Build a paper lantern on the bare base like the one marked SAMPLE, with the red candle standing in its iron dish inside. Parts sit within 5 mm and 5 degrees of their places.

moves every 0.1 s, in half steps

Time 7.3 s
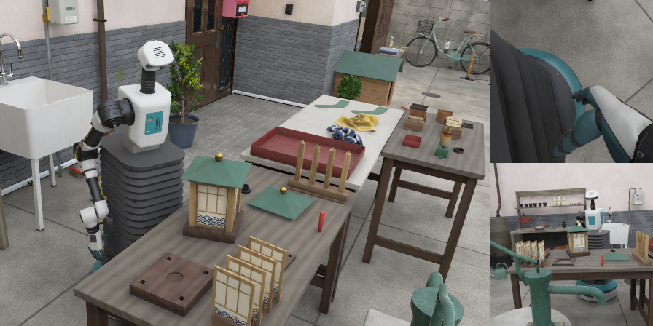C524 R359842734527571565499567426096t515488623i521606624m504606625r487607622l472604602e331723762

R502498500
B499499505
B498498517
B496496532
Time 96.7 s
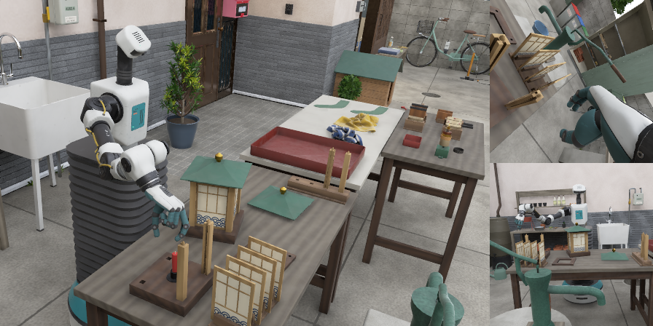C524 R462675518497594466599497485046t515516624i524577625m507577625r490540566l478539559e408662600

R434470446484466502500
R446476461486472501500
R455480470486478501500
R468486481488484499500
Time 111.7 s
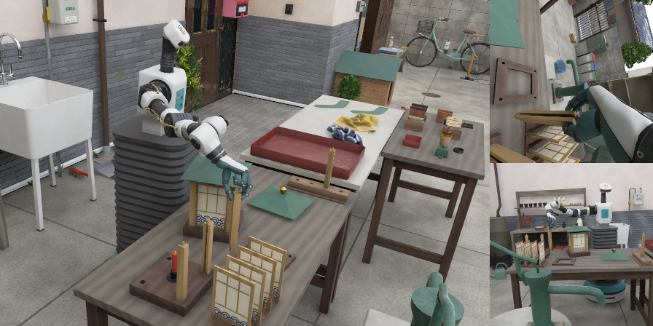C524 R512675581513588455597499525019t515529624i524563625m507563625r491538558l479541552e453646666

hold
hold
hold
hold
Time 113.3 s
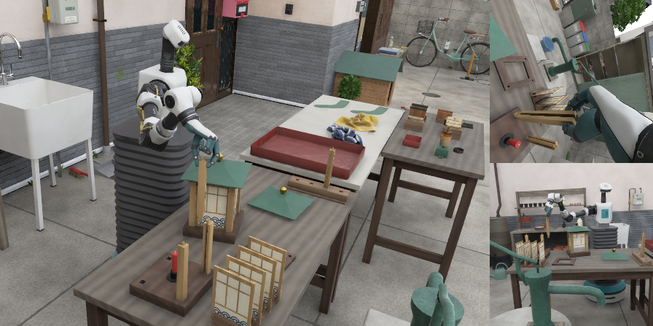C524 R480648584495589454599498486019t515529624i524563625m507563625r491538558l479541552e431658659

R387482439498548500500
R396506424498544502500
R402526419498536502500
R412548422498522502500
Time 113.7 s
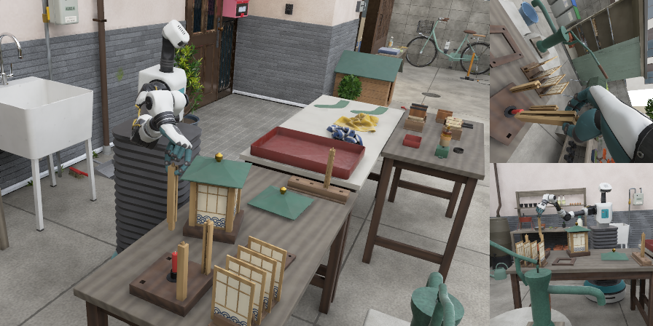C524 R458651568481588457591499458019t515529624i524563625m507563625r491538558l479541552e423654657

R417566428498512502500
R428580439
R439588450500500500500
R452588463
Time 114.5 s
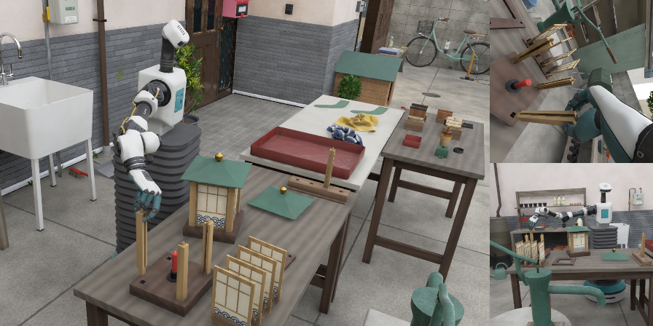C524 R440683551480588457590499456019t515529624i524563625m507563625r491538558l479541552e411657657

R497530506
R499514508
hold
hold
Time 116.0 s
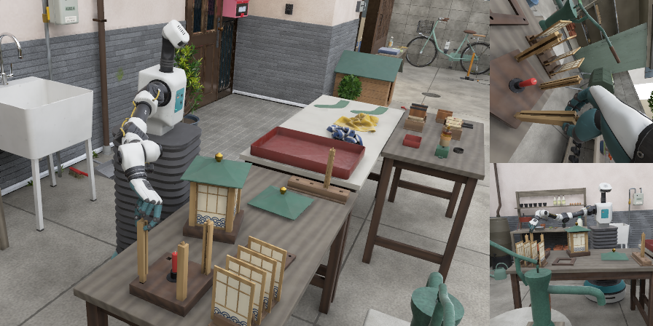C524 R441689551480588457590499456019t515529624i524563625m507563625r491538558l479541552e410659657

R497506506
R499510508
R499496506
R499496506
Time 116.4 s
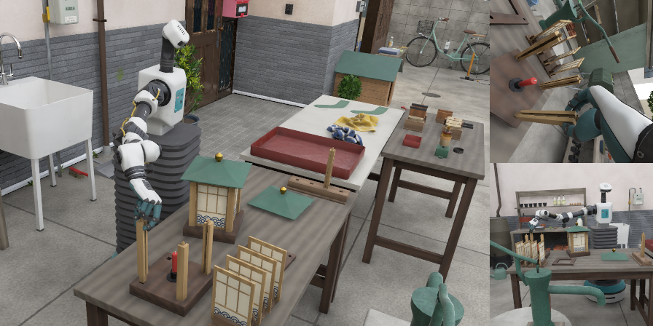C524 R441689551481588457590498456019t514529624i524562625m507563625r491538558l479541552e410659657

hold
hold
hold
hold
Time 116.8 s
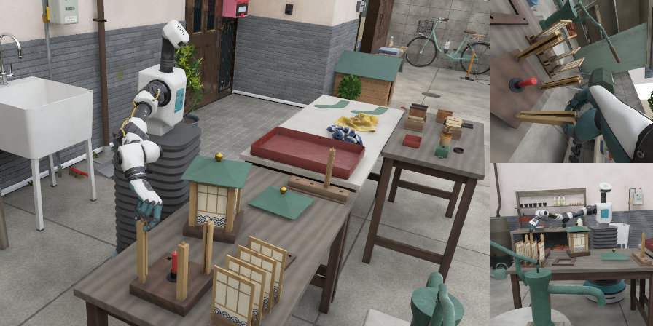C524 R441689551480588457590499456019t514529624i524562625m507563625r491538558l479541552e410659657

R497486510
R497480508
R499482508
hold
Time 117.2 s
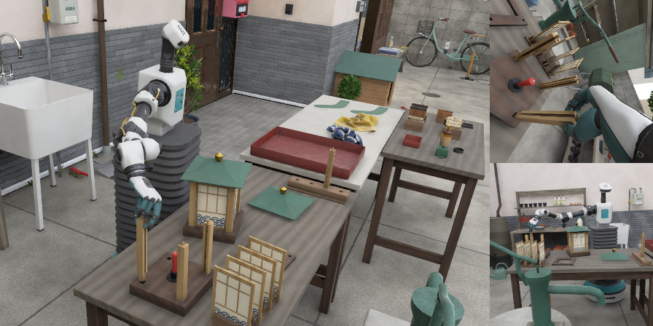C524 R441687551480588457590499456019t514529624i524562625m507563625r491538558l479541552e410659657

R499496508500498500500
hold
hold
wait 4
R499498508500502500500
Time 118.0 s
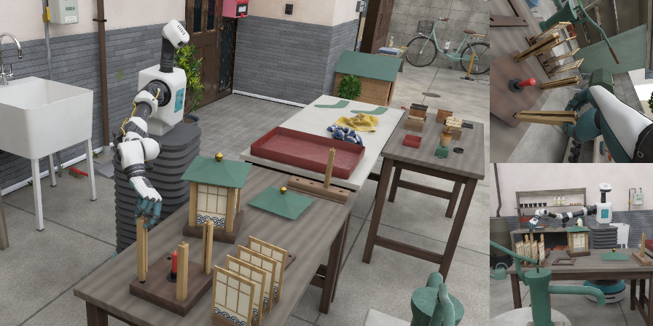C524 R441687551481588457590499457019t514529624i524562625m507563625r491538558l479541552e411658657

R499500508500504500500
R499504508500504500500
R499506506
R499506506
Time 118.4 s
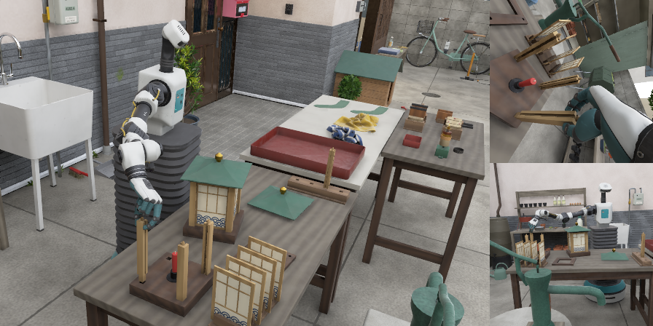C524 R441689551480588458589499455019t514529624i524562625m507563625r491538558l479541552e411659657

R499506508
R497508508
R497508508
R497508508
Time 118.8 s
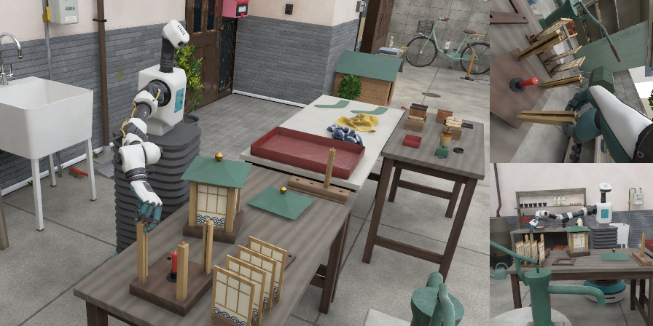C524 R441691551480588458589499455019t514529624i524562625m507563625r491538558l479541552e410660658

R499506508
R499508506
R499508508
R499508508
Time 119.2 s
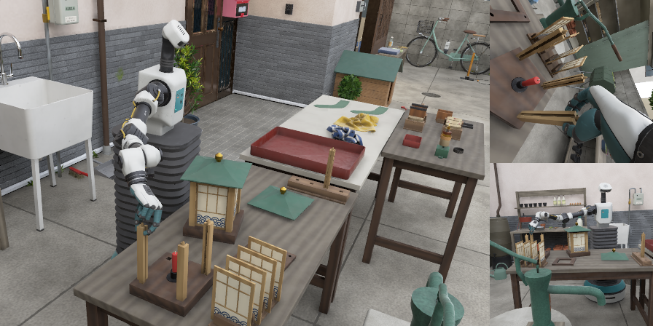C524 R441694551480588458589499455019t514529624i524562625m507563625r491538558l479541552e409661658

R497506508
R497508508
R497508506
R499504506
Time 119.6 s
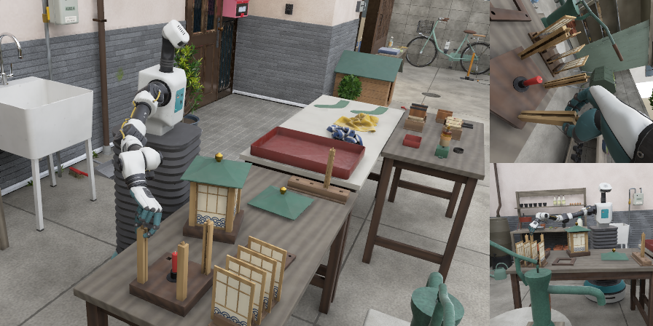C524 R441696551480588458589499455019t514529624i524562625m507563625r491538558l479541552e409662658

R499500508
hold
hold
hold
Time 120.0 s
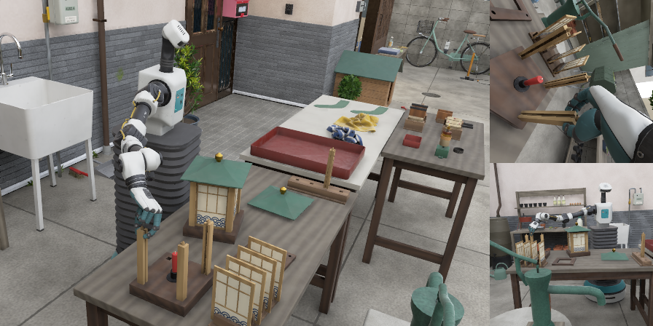C524 R441697551480588458589499455019t514529624i524562625m507563625r491538558l479541552e409662658

Rt501514496i499494498m500493497
Rt500505499i500498499m500498499
Rt500499500i500501500m500501500
Rt500497500i500503500m500503500
Rt500495500i500505500m500505500
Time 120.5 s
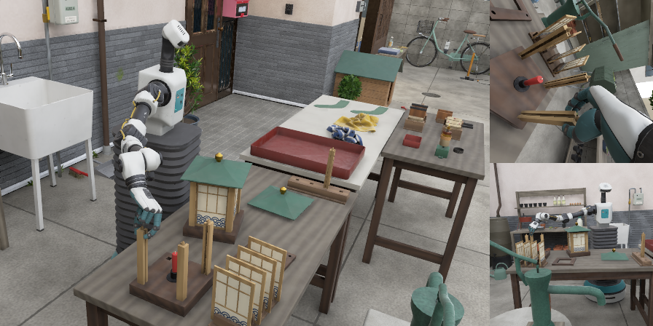C524 R441697551480588458589499455024t514526624i524565625m507565625r491538558l479541552e409662658

Rt501493500i500508500m500509500r500501503l500500502
Rt501495500m500507500r500500503l500499503
Rt501498500r499502506
hold
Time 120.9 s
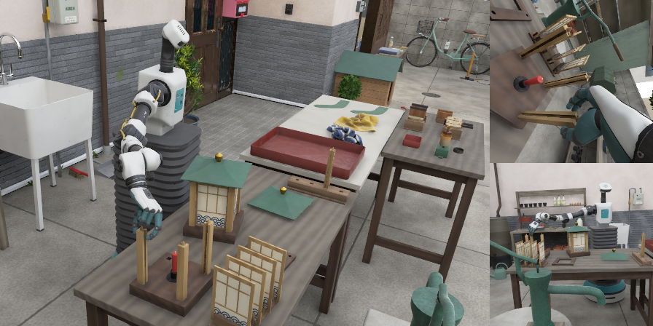C524 R441697551480588458589499455037t515521624i524572625m507573625r490539563l478540555e409662658

Rr500501503l500500502
Rr500500502
hold
Rl500500502
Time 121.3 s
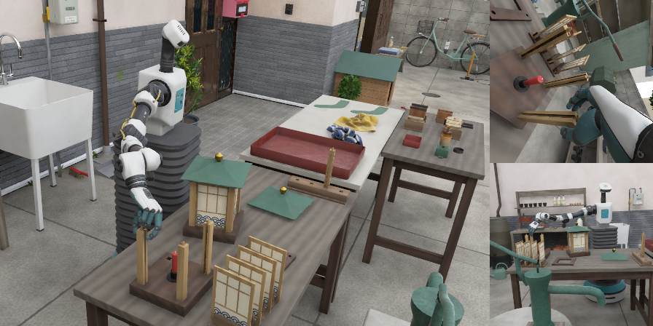C524 R441697551480588458589499455036t515521624i524572625m507573625r490540566l478540557e409662658

hold
hold
R499482508t500495500i500505500m499505500l501500501
R499466508
R497448506
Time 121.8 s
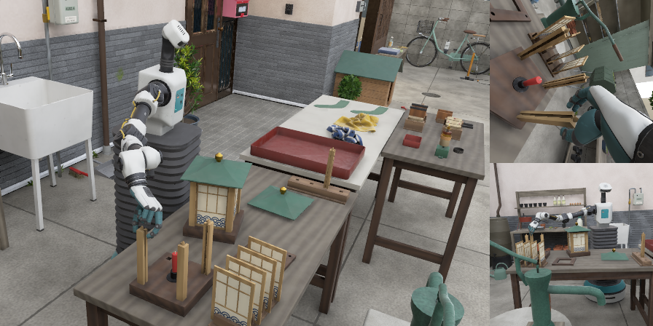C524 R441695551480588458589499455041t515519625i524575625m506575625r490540566l479540559e409661658

R501440508m500501500l500499501
R518438516500498502500
R541442528500496504500
R566448542501492506500
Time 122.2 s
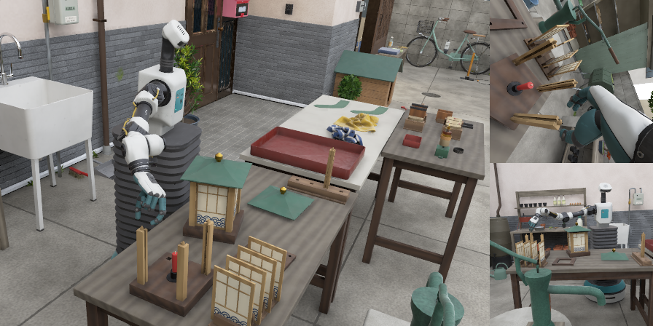C524 R445682553479588457590500456046t515516624i524577625m506578625r490540566l479539560e413658657

R586456554501488508500
R599462565505484506500
R608468572508478501500
R612468571514468495500
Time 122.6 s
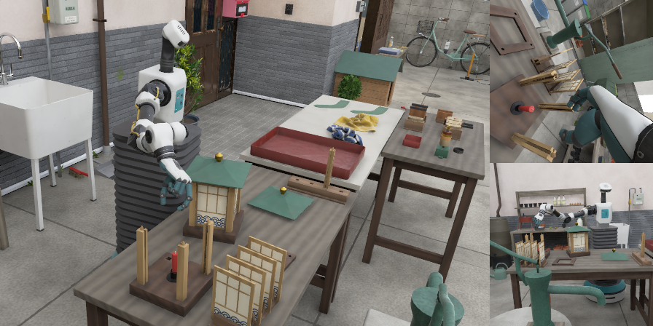C524 R464675565481589458594504467046t515516624i524577625m506578625r490540566l479539560e422661658

R613470569517460490500
R613468569515458490500
R612470571509460493500
R610470574506462495500
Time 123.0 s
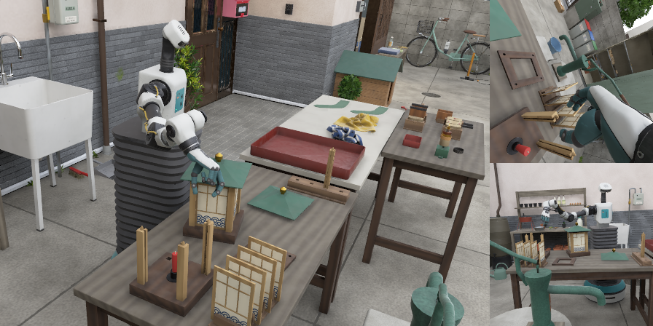C524 R488669578497593463600501495046t515516624i524577625m506578625r490540566l479539560e438657661

R602472574504464500500
R589474570502466500500
R578476561504468498500
R561478550504474496500
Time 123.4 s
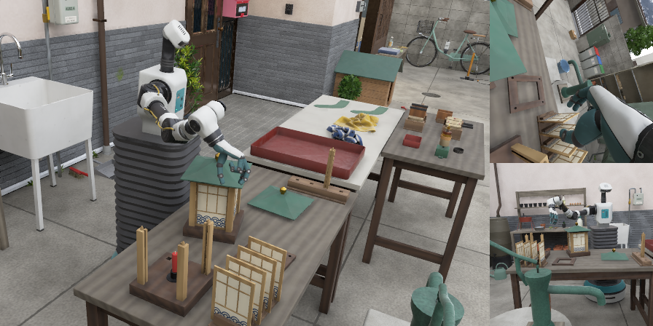C524 R508665592506594466598501519046t515516624i524577625m506578625r490540566l479539560e451651666

R548480541502480496500
R533486533500486496500
R524490524500490498500
R512494515
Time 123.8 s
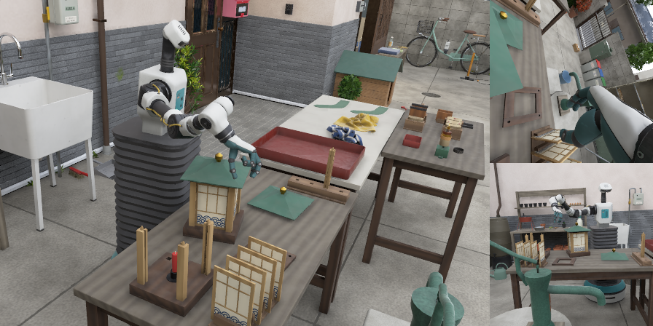C524 R517662598512594468595498530046t515516624i524577625m506578625r490540566l479539560e456648668

hold
hold
hold
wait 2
R498496502
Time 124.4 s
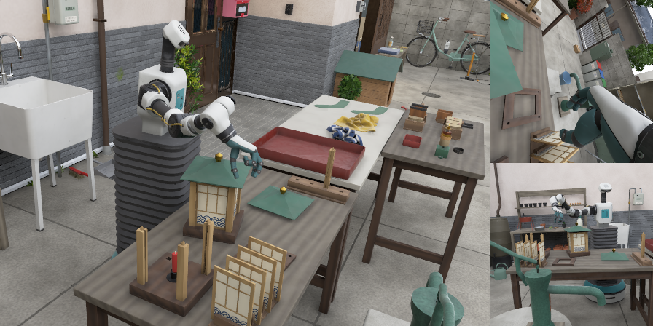C524 R518662599512594468595498531046t515516624i524577625m506578625r490540566l479539560e457647669

hold
hold
hold
hold
R496498504 B500500506
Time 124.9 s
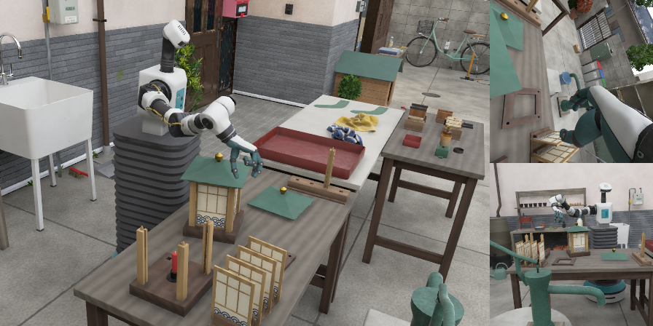C524 R518662598512594468595498531046t515516624i524577625m506578625r490540566l479539560e457646669

B499499516
B499498528
B499497538
B498497548
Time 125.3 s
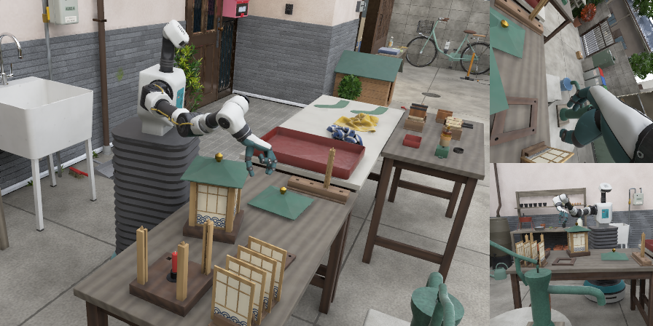C524 R534663607515594469592498539046t515516624i524577625m506578625r490540566l479539560e465647671

B497497557
B497496564
B498495571
R496496504 B498495576
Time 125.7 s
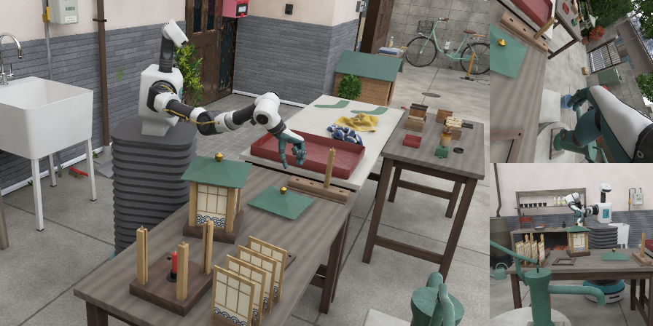C524 R565662632521594473582498557046t515516624i524577625m506578625r490540566l479539560e484647680

B497495577
B497495579
B497495577
B497496576
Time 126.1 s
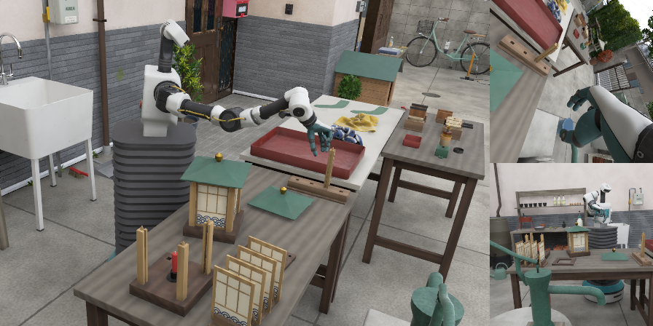C524 R595662669527594478566498575046t515516624i524577625m506578625r490540566l479539560e505647697

B497496572
B498496567
B498496558
B498497550
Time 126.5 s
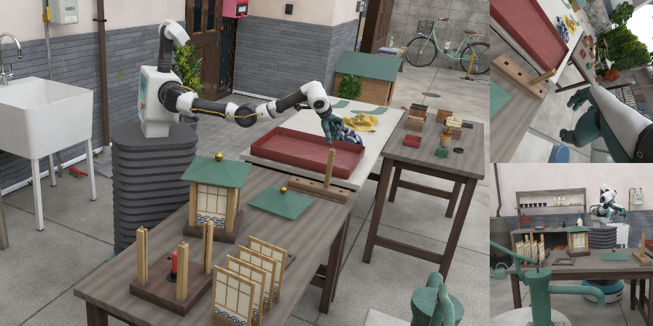C524 R612663703530594484551498586046t515516624i524577625m506578625r490540566l479539560e519647714

B498497541
B499498531
B499499520
hold
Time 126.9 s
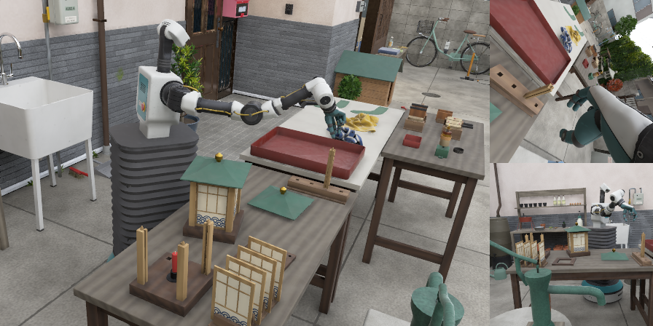C524 R618662719532594486543498590046t515516624i524577625m506578625r490540566l479539560e524647724

hold
hold
hold
hold
hold
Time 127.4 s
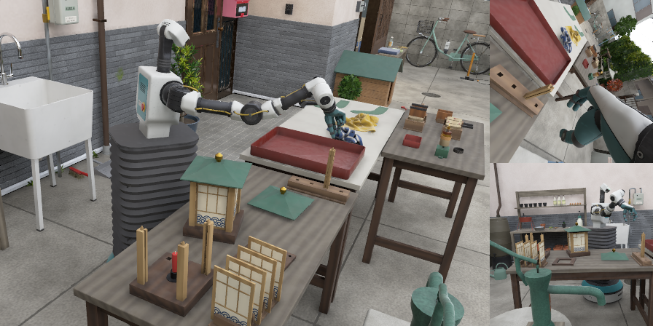C524 R618662719532594486544498590046t515516624i524577625m506578625r490540566l479539560e524647724

R499502514
R503510526
R508520541
R511524553
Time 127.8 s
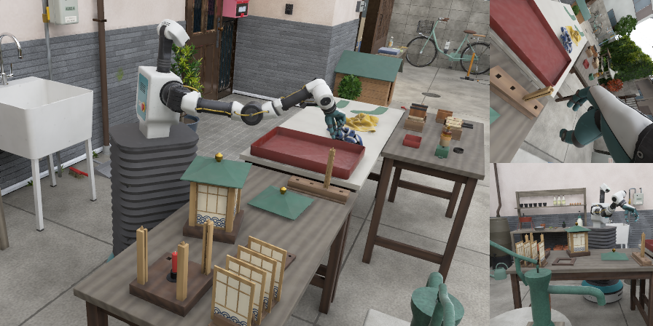C524 R619665723532594486544498590046t515516624i524577625m506578625r490540566l479539560e525648726

R513532569
R514540579
R514544581
R512542577
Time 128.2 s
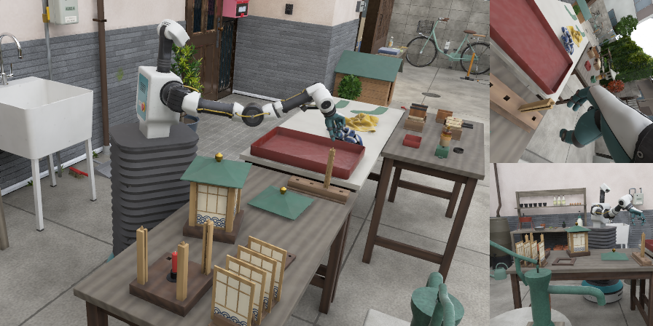C524 R623673738532594487544498590046t515516624i524577625m506578625r490540566l479539560e525652734

R508542560
R504540542
R498534520
R495526509
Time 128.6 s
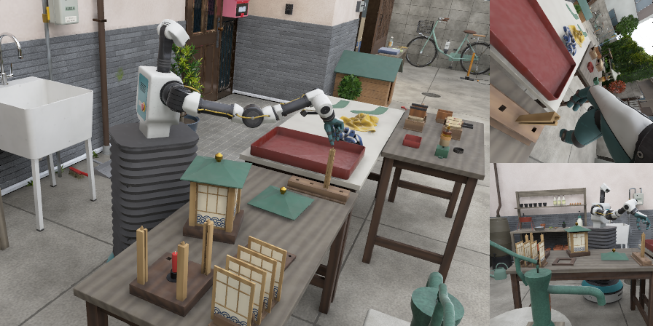C524 R625682747531594486544498590046t515516624i524577625m506578625r490540566l479539560e525656739

hold
R496502500
hold
hold
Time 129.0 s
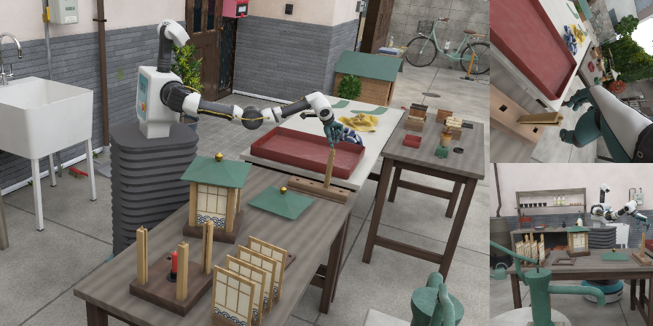C524 R625684747532594486544498590046t515516624i524577625m506578625r490540566l479539560e525657739

hold
R494514501t500506500i500496500m500495500
R494534501
R496546500i500496500m500495500
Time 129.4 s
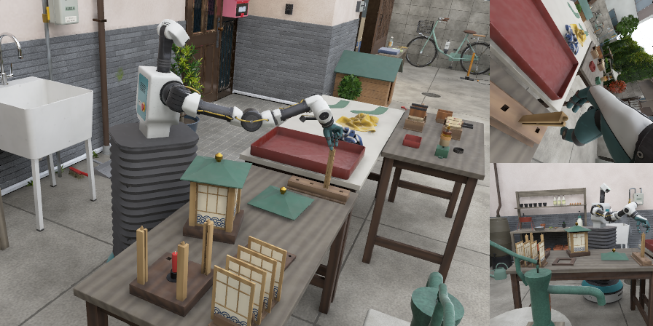C524 R625689748532594487544498590038t515521625i524574625m506573625r490540566l479539560e524660739

R496542500t500505500i500496500m500495500
R494532501t500504500i500496500m500495500
R494520501t500504500i500496500m500495500
R496508500t500505500i500496500m500495500
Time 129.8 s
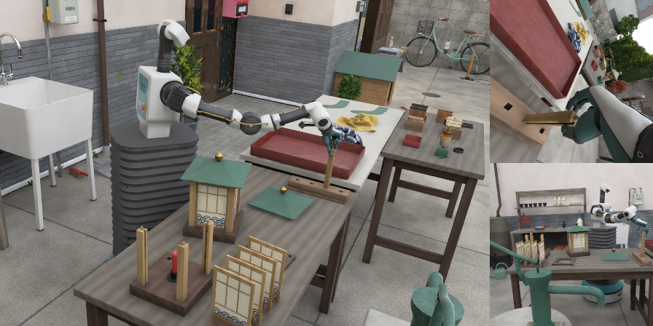C524 R625696747532594486544498590028t515525625i524569625m506567625r490540566l479539560e523664738

Rt500505500i500496500m500495500
R494496503t500505500i500496500m500495500
Rt500502500i500496500m500495500
Rt500500499i500496500m500500499
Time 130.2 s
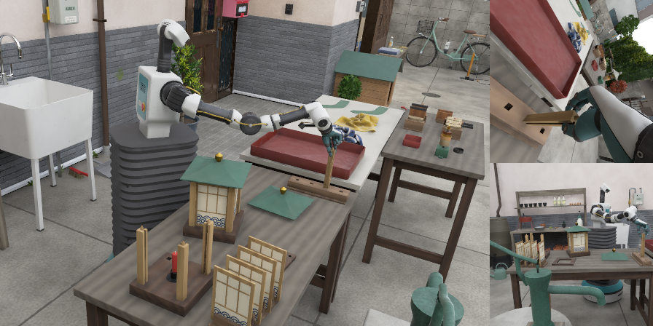C524 R625696748532594487544498590021t515528625i524565625m506563626r490540566l479539560e523664738

Ri500496500m500501499
Rt500509498i499499500m500496499r500501500l500500499
Rt501516496i499497499m500492498r500501498l501501498
Rt502521495i498494498m500490497r500500497l501500497
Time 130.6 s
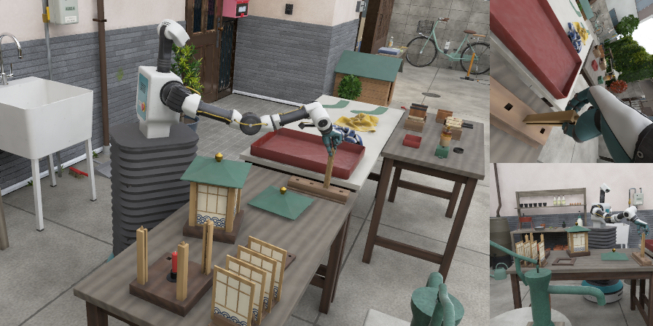C524 R625696748532594487544498590019t516530624i524564626m506563626r490540565l479539558e523664738

Rt501518495i499492497r500500497l501501497
Rr500500497
Rm499490496r500500497l501500498
Rr500500497l500500498
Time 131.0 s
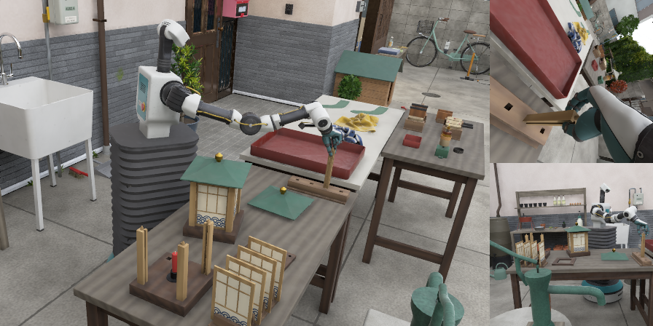C524 R625696748532594487544498590018t515530624i524564625m506563626r490540561l479540555e523664738

Rr500498498
Rr500498498
hold
hold
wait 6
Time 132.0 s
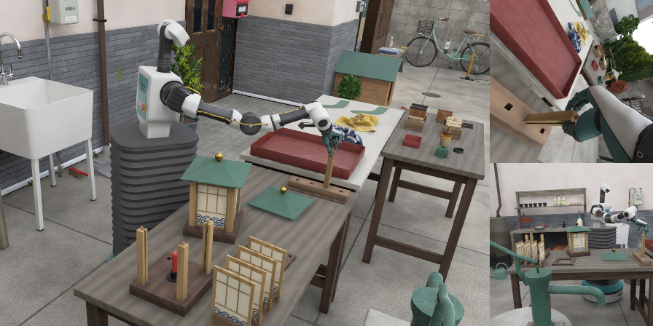C524 R625696748532594486544498590018t515530624i524564625m506563626r490538559l479540554e523664738

R496480500
R496464500
R494448501
R494440503
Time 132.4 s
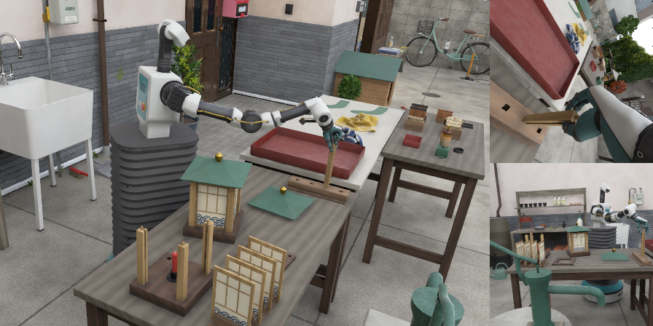C524 R625689748532594487544498590018t515530624i524564625m506563626r490538559l479540554e524661738

R495426511
R492414521500502502500
R491402531
R490392537
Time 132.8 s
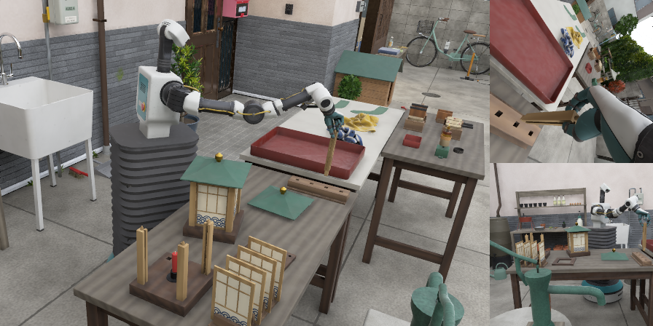C524 R624672752531594486544498590018t515530624i524564625m506563626r490538559l479540554e526652742

R488394537
R485406534
R482422526500502500500
R482434522
